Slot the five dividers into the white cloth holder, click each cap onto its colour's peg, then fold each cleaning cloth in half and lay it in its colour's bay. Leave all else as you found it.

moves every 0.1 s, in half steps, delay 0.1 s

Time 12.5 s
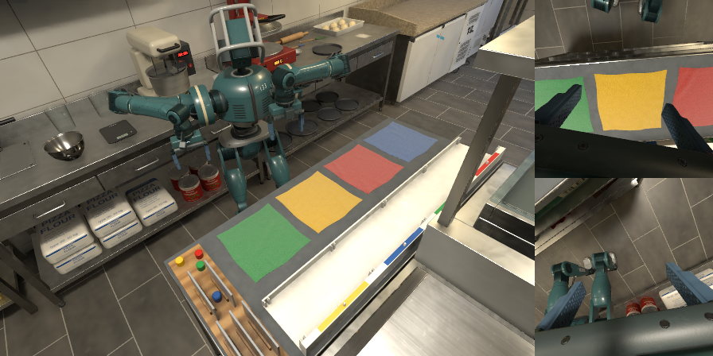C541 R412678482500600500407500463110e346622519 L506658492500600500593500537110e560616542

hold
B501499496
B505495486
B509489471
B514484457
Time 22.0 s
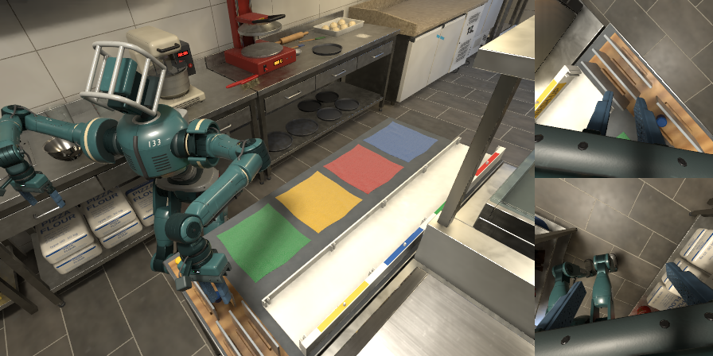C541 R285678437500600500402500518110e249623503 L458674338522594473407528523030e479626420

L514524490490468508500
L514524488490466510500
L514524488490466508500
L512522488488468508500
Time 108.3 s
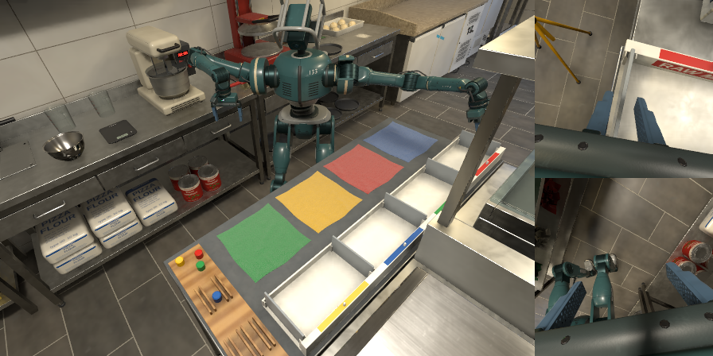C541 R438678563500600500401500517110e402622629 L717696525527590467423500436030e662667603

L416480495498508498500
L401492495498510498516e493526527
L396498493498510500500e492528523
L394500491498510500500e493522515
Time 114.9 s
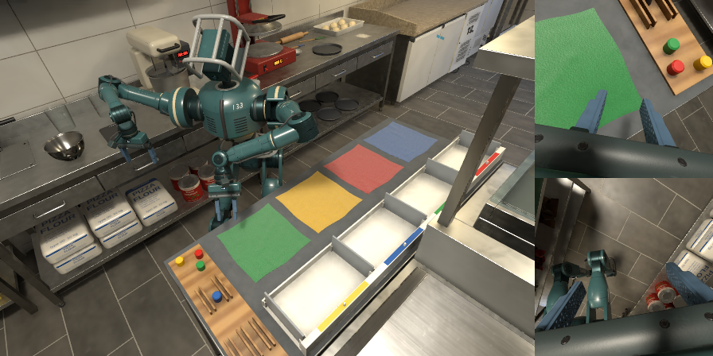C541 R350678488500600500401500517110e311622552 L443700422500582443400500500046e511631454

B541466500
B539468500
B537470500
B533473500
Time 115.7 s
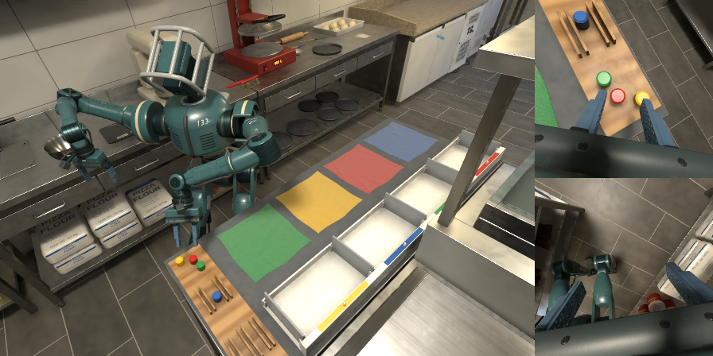C541 R321678463500600500401500517110e283622529 L414700398500582443400500500046e484631430

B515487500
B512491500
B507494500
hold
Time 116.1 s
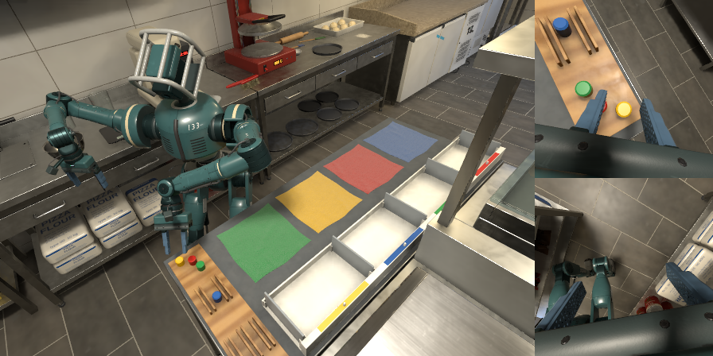C541 R315678458500600500401500517110e278622525 L408700393500582443400500500046e478631426

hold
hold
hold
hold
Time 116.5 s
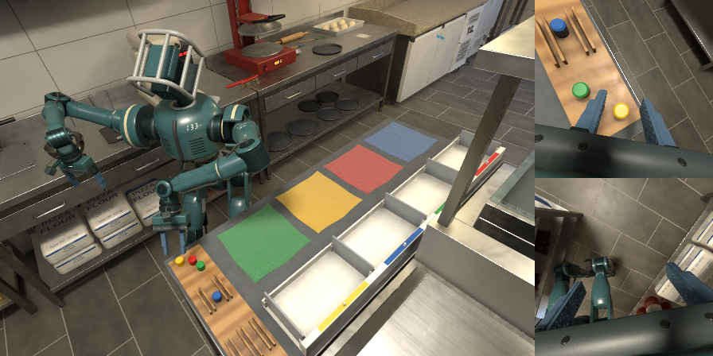C541 R315678458500600500401500517110e278622525 L408700393500582443400500500046e478631426

hold
L500508502
L497518504
L495528507
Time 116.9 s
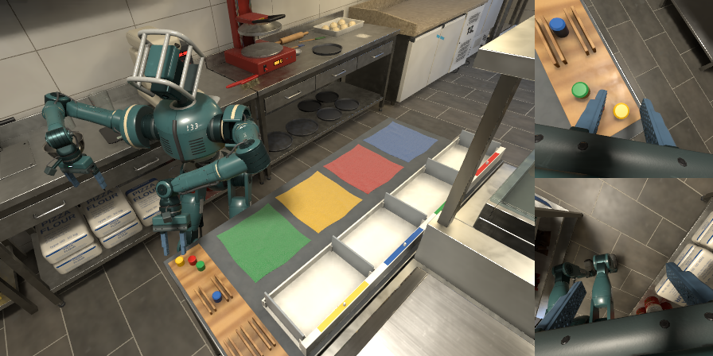C541 R315678458500600500401500517110e278622525 L407702393500582443400500500046e478632426

L494534509
L495538507500502500500
L497540506
L498540502
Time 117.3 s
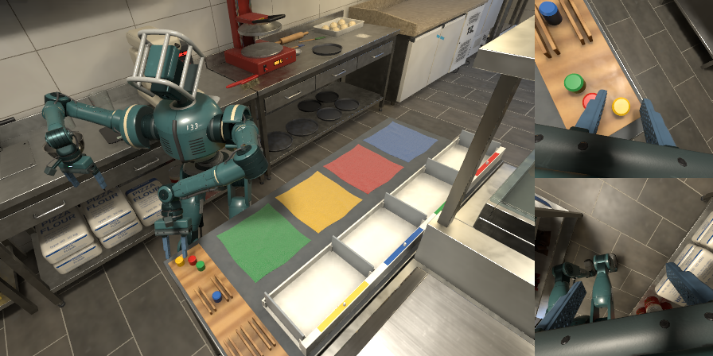C541 R315678458500600500401500517110e278622525 L406710394499582443400500501046e476636424

L498536500
L502534500
L504538501
L504538501e496514497
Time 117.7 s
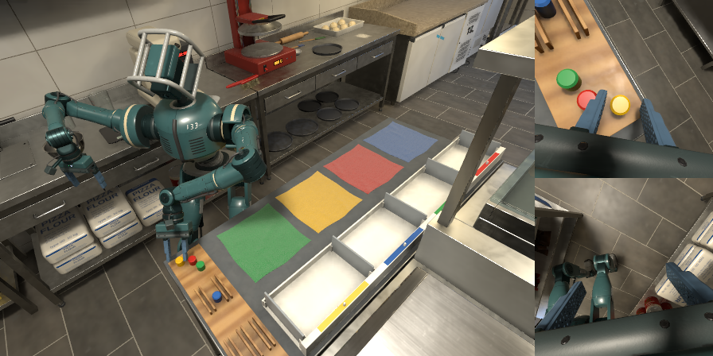C541 R315678459500600499401500517110e278622525 L406712394500580441400501501046e474638424

L506538501506500501460e500514498
L506538501508500503460e504514499
L506538501508498503460
L501504494501498506464
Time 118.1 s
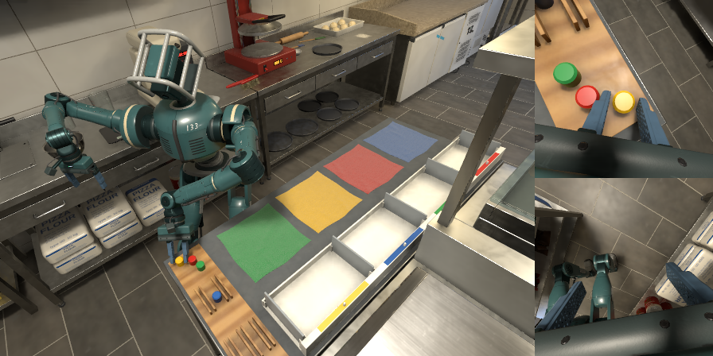C541 R315678458500600500401500517110e278623525 L406717394500582442400501501028e473640423

L502498500
hold
hold
hold
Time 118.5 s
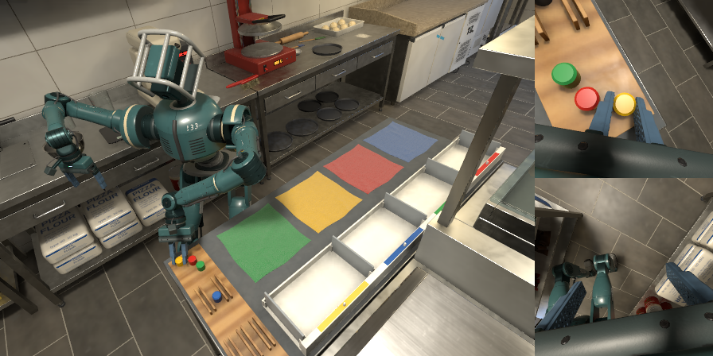C541 R315678458500600500401500517110e278622525 L406717394499582443400500501027e474640423

hold
L502480498
L507458497
L511434496
L517424495
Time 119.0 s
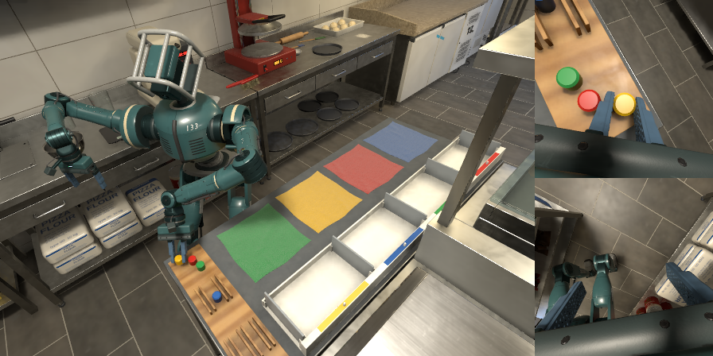C541 R315678458500600500401500517110e278622525 L407711394499582443400500501027e477636425

L530434489500498498500
L548452482500496498500e545468520
L569472476500492500500
L582484472500490500500
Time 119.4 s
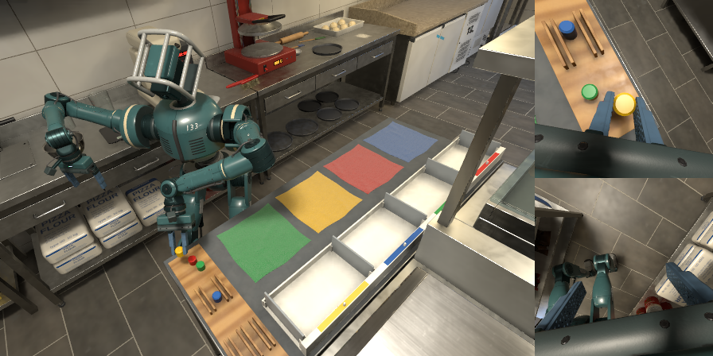C541 R315678458500600500401500517110e278623525 L415699391501582442400500499027e487630429

L586490473500490500500
L586490473500492500500
L586490471500492500500e563504534
L586492471500490498500e561502535
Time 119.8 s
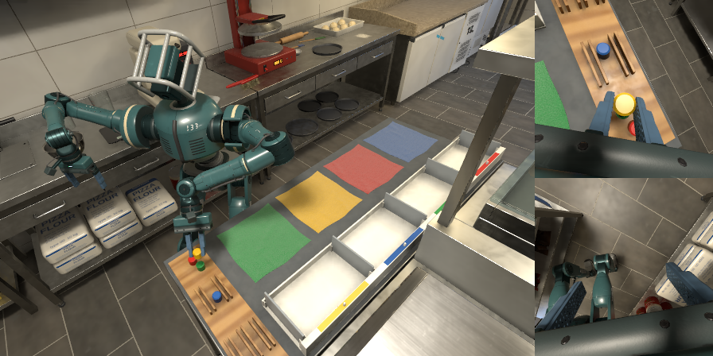C541 R315678458500600500401500517110e278622525 L433696386504582443400500492027e502631436

L586492473500490498500e556504537
L586492473500490500500e554508538
L586490473500490500500
L586490471498490500500
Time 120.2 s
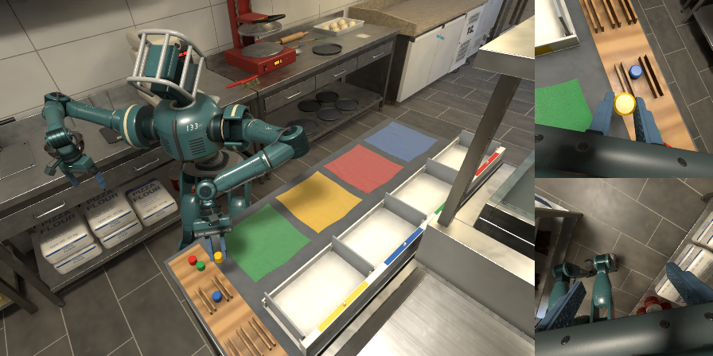C541 R315678458500600500401500517110e278622525 L451695381508582444401500486027e513632444

L586490471498490500500
L586490471500490500500
L586490473500490500500e532510534
L586492473500490498500e531508534
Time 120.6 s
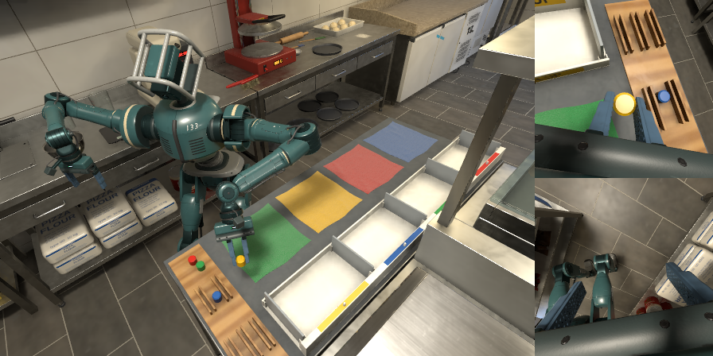C541 R315678458500600500401500517110e278622525 L469693375512582444402500479027e522636451

L586496475500490498500e525510529
L586500475500488500500e522510526
L586504473498488500500
L588504473498488500500
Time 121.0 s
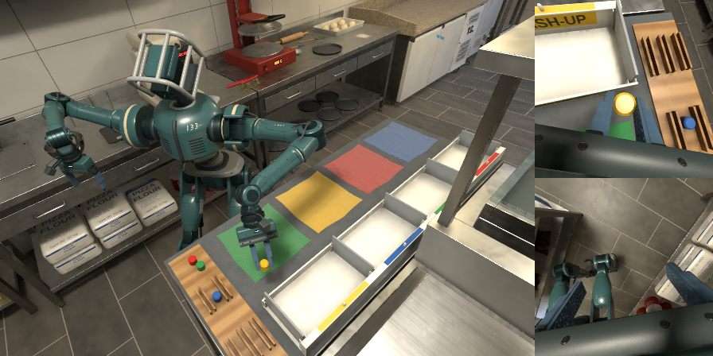C541 R315678458500600500401500517110e278623525 L487692370517582445404500471027e526638457

L588506475500486500500
L588506475500486500500
L586506473500486500500
L586506473500486500500
